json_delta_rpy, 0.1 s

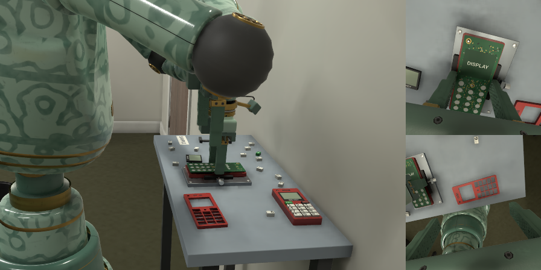R 329 -145 948, 1 0 -100, 1 -100 0, 110. L 387 11 814, -1 0 -100, 2 -100 0, 52. Base. Camera 160 -924 1196, 19 93 -31, 98 -18 6

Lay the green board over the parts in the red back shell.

{"left": {"position": {"x": -0.8, "y": -0.2, "z": -0.9}, "grip": 0.42}}
